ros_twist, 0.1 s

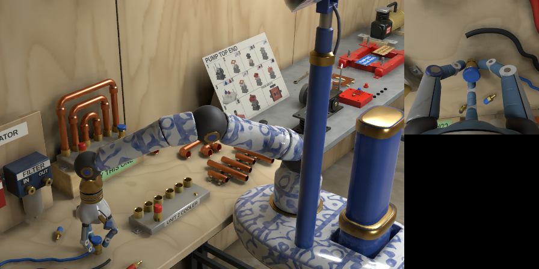R 393 497 32, 0 0 -100, 71 70 0, 32, tips 0 -22 147, 20 12 147, -23 14 146. Base. Camera -668 1294 1053, 57 -67 -47, -76 -65 0

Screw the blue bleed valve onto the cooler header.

twist: {linear: {x: 0.000, y: 0.000, z: 0.000}, angular: {x: 0.00, y: 0.00, z: 0.00}}
gripper: {position: 0.022}
thumb: {thumb_x: 0.000, thumb_y: 0.018, thumb_z: 0.000}
index: {index_x: -0.014, index_y: -0.008, index_z: 0.000}
middle: {middle_x: 0.011, middle_y: -0.005, middle_z: 0.000}
cmd_vel: {linear: {x: 0.000, y: 0.000}, angular: {z: 0.00}}
